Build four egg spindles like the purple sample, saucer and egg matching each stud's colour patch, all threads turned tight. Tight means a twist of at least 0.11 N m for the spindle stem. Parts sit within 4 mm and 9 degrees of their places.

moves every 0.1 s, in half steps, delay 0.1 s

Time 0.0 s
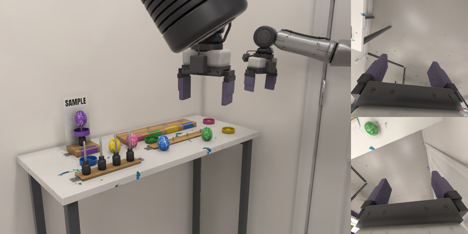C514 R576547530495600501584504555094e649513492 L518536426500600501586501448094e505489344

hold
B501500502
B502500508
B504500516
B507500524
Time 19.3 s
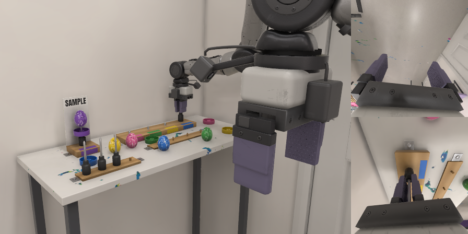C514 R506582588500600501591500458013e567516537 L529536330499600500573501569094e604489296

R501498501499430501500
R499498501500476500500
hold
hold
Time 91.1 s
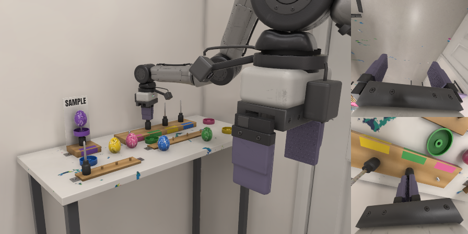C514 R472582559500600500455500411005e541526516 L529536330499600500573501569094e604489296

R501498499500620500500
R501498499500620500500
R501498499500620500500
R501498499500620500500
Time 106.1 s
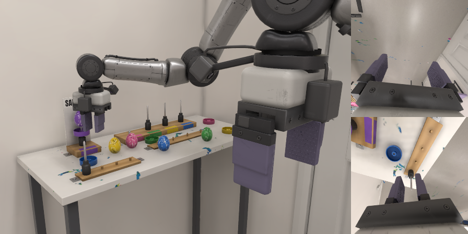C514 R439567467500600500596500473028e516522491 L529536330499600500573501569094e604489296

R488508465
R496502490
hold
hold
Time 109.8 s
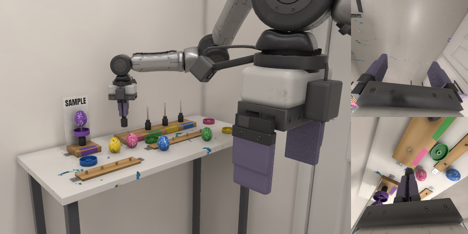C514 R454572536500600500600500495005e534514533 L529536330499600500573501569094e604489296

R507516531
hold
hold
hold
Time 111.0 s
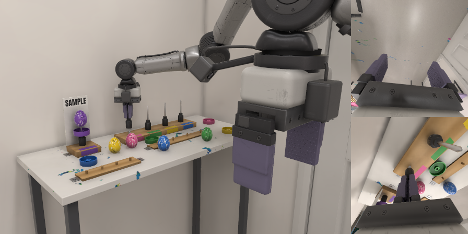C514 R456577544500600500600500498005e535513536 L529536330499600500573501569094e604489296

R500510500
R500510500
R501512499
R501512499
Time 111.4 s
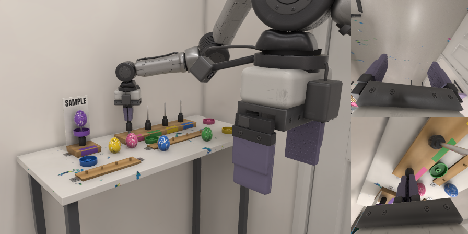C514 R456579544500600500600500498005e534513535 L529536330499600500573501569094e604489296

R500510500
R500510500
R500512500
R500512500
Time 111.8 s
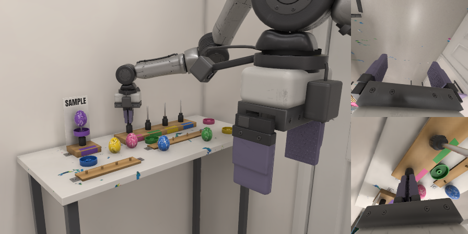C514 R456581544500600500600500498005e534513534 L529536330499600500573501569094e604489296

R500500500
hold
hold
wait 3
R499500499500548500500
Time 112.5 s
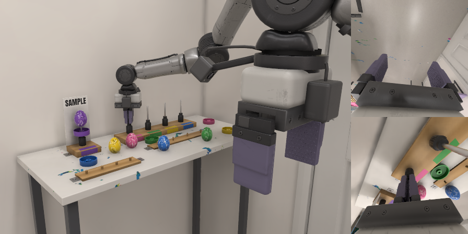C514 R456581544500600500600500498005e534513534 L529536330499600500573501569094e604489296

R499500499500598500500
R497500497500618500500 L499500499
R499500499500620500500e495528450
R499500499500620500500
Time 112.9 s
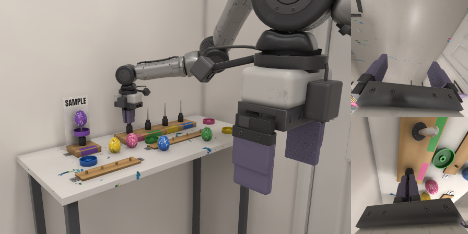C514 R456581544500600500576500435005e534518526 L529536330499600500573501569094e604489296

R499500499500622500500
R499500499500620500500
R499500499500620500500
R499500499500620500500
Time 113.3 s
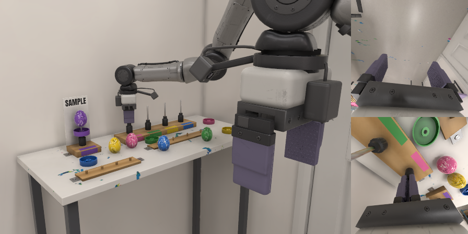C514 R456581544500600500498500400005e532523516 L529536330499600500573501569094e604489296

R499500499500620500500
R499500499500620500500
R497500500500622500500
R497500500500622500500
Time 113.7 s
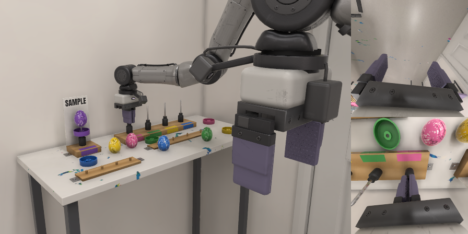C514 R456581544500600500421500439005e527525505 L529536330499600500573501569094e604489296

R499500499500620500500
R499500499500620500500
R499500499500620500500
R499500499500620500500
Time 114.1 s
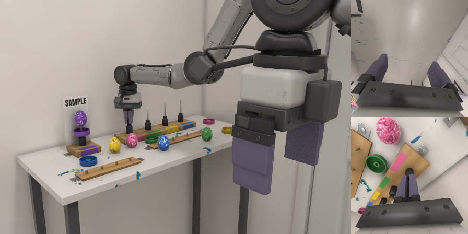C514 R456581544500600500403500523005e520524495 L529536330499600500573501569094e604489296

R499500499500612500510
R499500499500570500508
R499500499500526500500
hold
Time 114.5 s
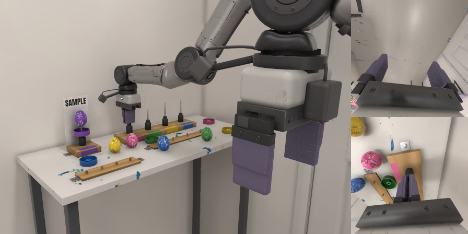C514 R456582544500600500436500577006e515522490 L529536330499600500573501569094e604489296

hold
hold
R500500500500492500500
R500500500500452500500
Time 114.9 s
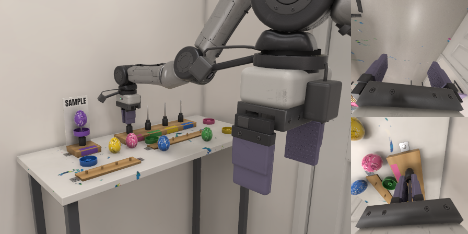C514 R456582544500600500436500577013e516522490 L529536330499600500573501569094e604489296

R500500500500406500500
R500500503500384500500
R500500503500380500500
R500500500499382501500
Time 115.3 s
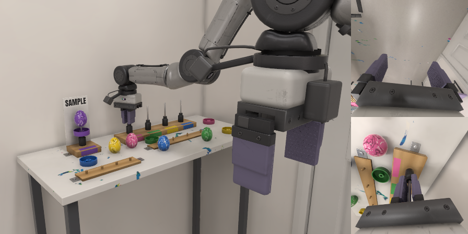C514 R455581544500600501402500519013e522524498 L529536330499600500573501569094e604489296

R501500499499382501500
R501500501500382500500
R500500503500380500500
R500500500500380500500
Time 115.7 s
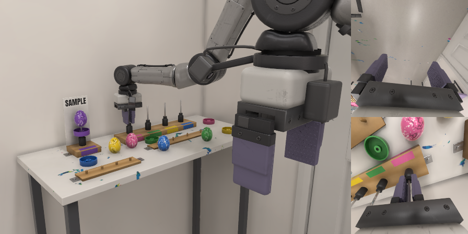C514 R456582544500600500416500445013e527525505 L529536330499600500573501569094e604489296

R500500500500382500500
R500500500499382499500
R500500500499382499500e513486545
R500500500499380501500
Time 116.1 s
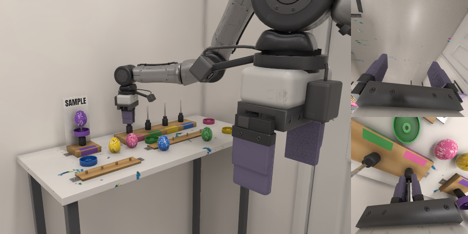C514 R456582544501600500501500400013e532522519 L529536330499600500573501569094e604489296

R500500500499380501500
R500498503500382500500
R499498501500382500500
R500500500500380500500
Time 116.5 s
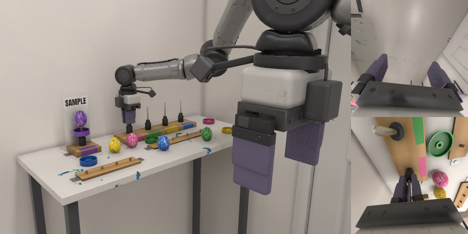C514 R456582544500600500571500430013e534518527 L529536330499600500573501569094e604489296

R500500500500390500487e500476533
R500500500500432500500
R499500499499474501500
hold
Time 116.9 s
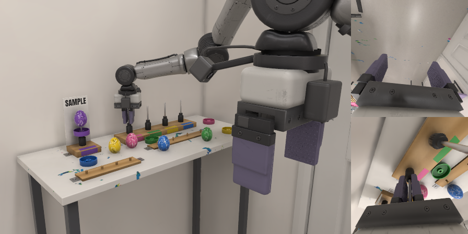C514 R456582544500600501600500498007e534513534 L529536330499600500573501569094e604489296

hold
hold
R497500500500510500500
R497500500500552500500
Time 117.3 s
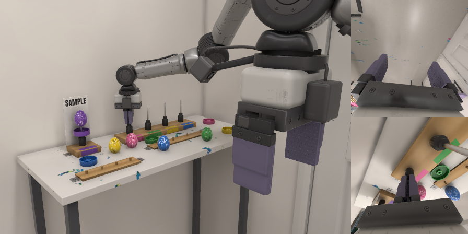C514 R456582544500600500600500498005e534513534 L529536330499600500573501569094e604489296

R497500500500596500500
R497500500499616501500
R500500500499620501500e497530452
R499500499500622500500
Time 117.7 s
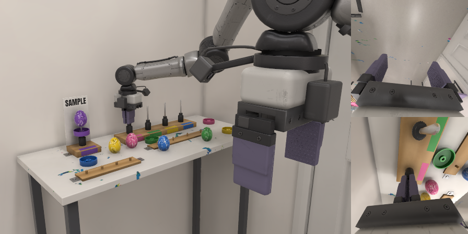C514 R456582544500600500577500436005e533518526 L529536330499600500573501569094e604489296

R499500499499622501500
R499500499499622501500
R499500499500622500500
R499500499499620501500
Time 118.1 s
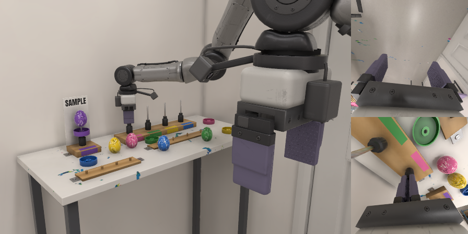C514 R456582544500600500498500400005e531523516 L529536330499600500573501569094e604489296

R499500499499620501500
R499500499500622500500
R500500497500622500500
R500500497501620501500
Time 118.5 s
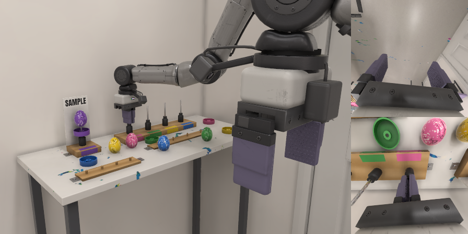C514 R456582544500600500421500439005e527524505 L529536330499600500573501569094e604489296

R499500499500622500500
R497500497500622500500
R497500497500620500500
R497500497500620500500
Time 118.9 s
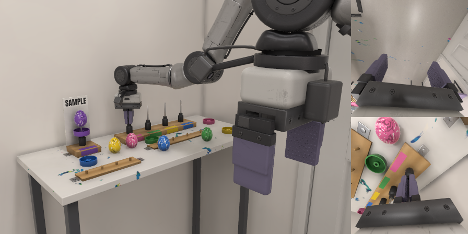C514 R456582544500600500403500523005e520524495 L529536330499600500573501569094e604489296

R497500497500612500510
R497500497500572500508
R497500497500528500500
hold
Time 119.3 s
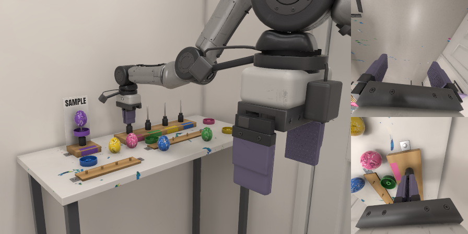C514 R456582544500600500436500577006e516522490 L529536330499600500573501569094e604489296

hold
hold
R500500500500492500500
R500500500500450500500
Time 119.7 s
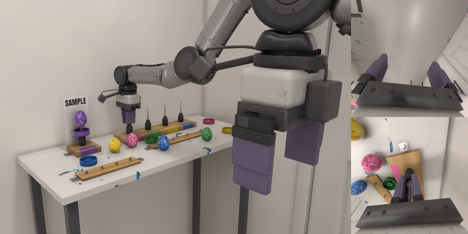C514 R456582544500600500436500577013e516522490 L529536330499600500573501569094e604489296

R500500500500406500500
R501500501500386500500
R501500501500382500500
R500500500500382500500
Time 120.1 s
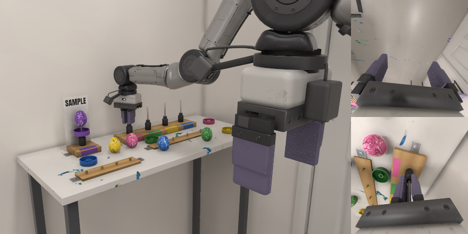C514 R455582544500600500402500520013e522524498 L529536330499600500573501569094e604489296

R500500500500380500500
R500500500499380501500
R501500501499382501500
R501500501500382500500
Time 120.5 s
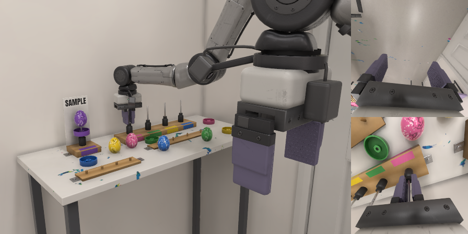C514 R455582544500600500417500445013e527525505 L529536330499600500573501569094e604489296

R500500500500380500500
R500500500500380500500
R500500500500382500500e513486545
R500500500499382499500
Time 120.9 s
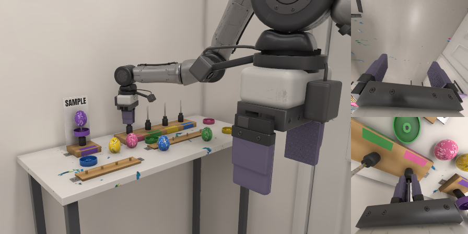C514 R456582544500600500491500400013e532522517 L529536330499600500573501569094e604489296

R499500501499382499500
R500498503499382501500
R500498500499382501500
R500500500500380500500e502476538
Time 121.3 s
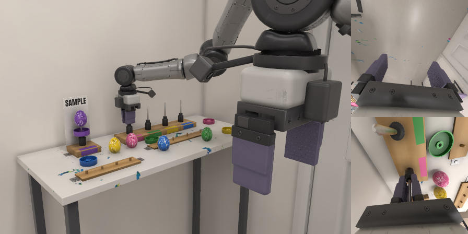C514 R456582544500600500579500438013e534516529 L529536330499600500573501569094e604489296

R500500500500388500487
R500500500500430500500
hold
hold
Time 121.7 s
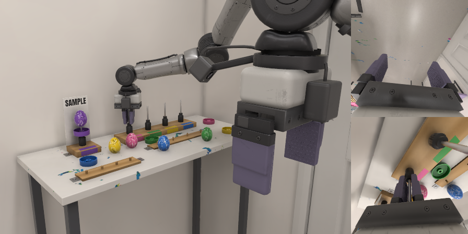C514 R456582544500600500600500497013e534513534 L529536330499600500573501569094e604489296

hold
R500500500500500500500
hold
hold
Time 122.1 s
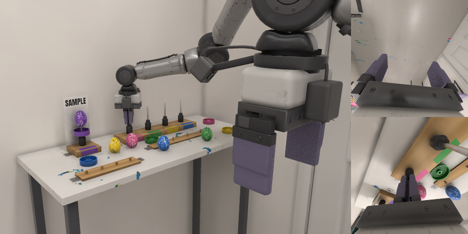C514 R456582544500600500600500498005e534513534 L529536330499600500573501569094e604489296

hold
hold
R497500500500550500500
R497500500500598500500
R497500500500618500500
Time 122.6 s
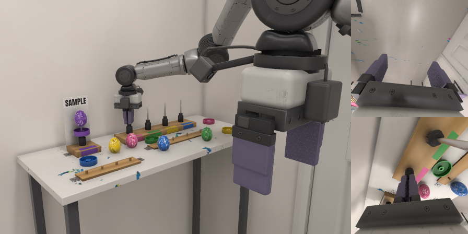C514 R456582544500600500593500464005e534515531 L529536330499600500573501569094e604489296

R497500500500622500500e497528452
R500500500500622500500
R500500500500622500500
R499500499500620500500
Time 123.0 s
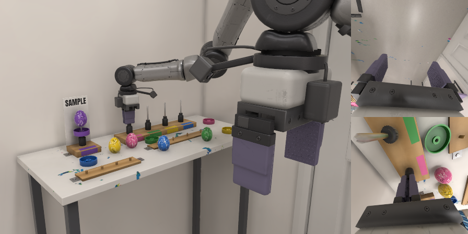C514 R456582544500600500541500409005e533520524 L529536330499600500573501569094e604489296

R499500499500620500500
R499500499500622500500e483516443
R499500499500622500500
R499500499500622500500
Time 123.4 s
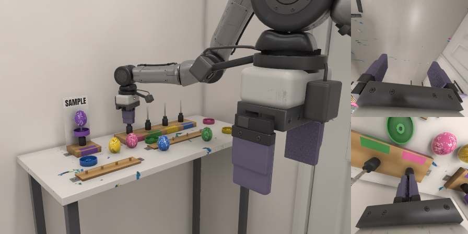C514 R456582544500600500446500416005e529524510 L529536330499600500573501569094e604489296

R500500497500622500500
R500500497500622500500
R499500499500622500500
R497500497500622500500
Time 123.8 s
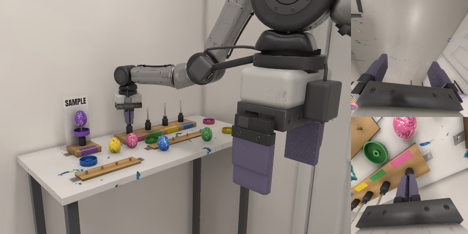C514 R456582544500600500400500490005e523525500 L529536330499600500573501569094e604489296

R497500497500620500500
R497500497500620500500
R497500497500614500510
R497500497500572500508
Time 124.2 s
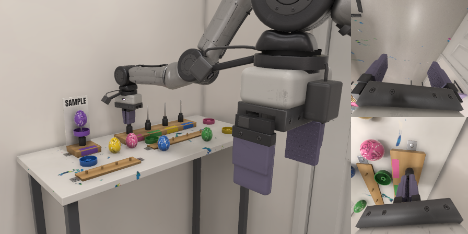C514 R456582544500600500428500569005e516523491 L529536330499600500573501569094e604489296

R497500497500528500500
hold
R500500500500492500500
R500500500500450500500
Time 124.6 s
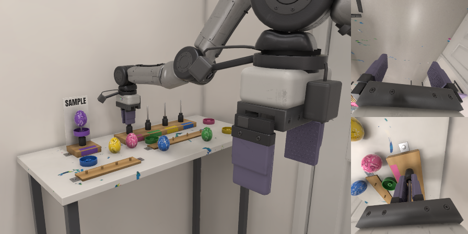C514 R455582544500600500435500576013e515522490 L529536330499600500573501569094e604489296

R500500500500406500500
R501500501500386500500
R501500501500382500500
R500500500500380500500
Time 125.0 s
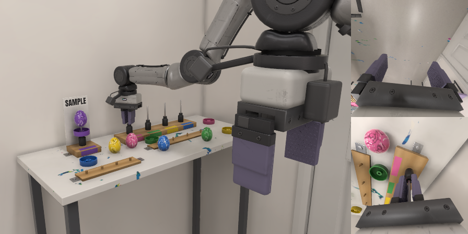C514 R455582544500600500402500520013e520524495 L529536330499600500573501569094e604489296

R500500500500380500500
R501500501500382500500
R501500501499382501500
R500500500499382501500
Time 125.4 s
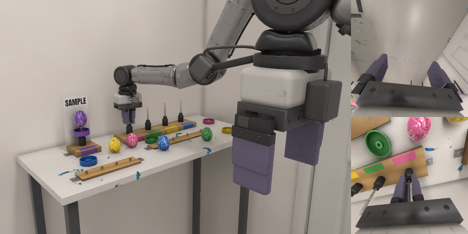C514 R456582544500600501423500436013e527525505 L529536330499600500573501569094e604489296

R500500500500380500500
R500500500500380500500
R500500500500382500500
R500500500500382500500
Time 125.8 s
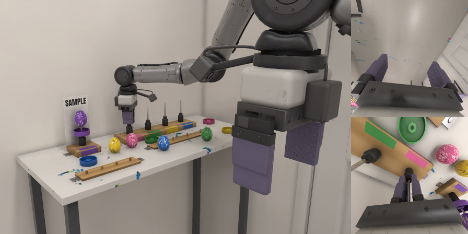C514 R456582544500600500513500401013e532522519 L529536330499600500573501569094e604489296

R499500501500380500500
R499498501499380499500e504478543
R500498500499382499500
R500500500499382501500
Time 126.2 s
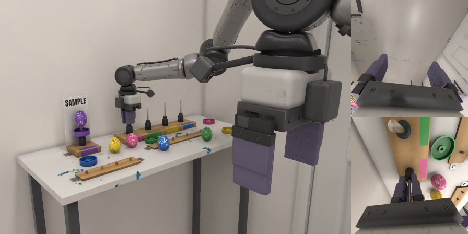C514 R455582544500600500579500439013e533518527 L529536330499600500573501569094e604489296

R501500501499390501487
R501500501500432500500
R499500499500476500500
R500500497500496500500
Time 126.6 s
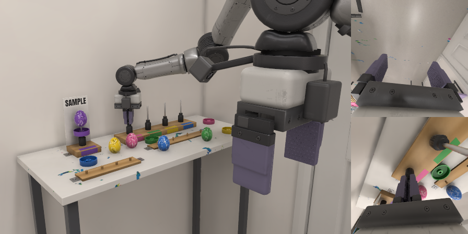C514 R456582544500600500600500498006e534513535 L529536330499600500573501569094e604489296

hold
R499500499
R499500499500510500500
R499500499500550500500
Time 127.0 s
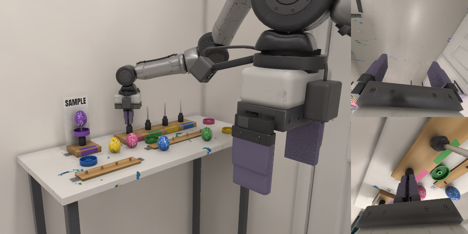C514 R456582544500600500600500496005e534513535 L529536330499600500573501569094e604489296

R499500499500594500500e500524462
R497500497500616500500
R497500497500620500500
R499500499500622500500
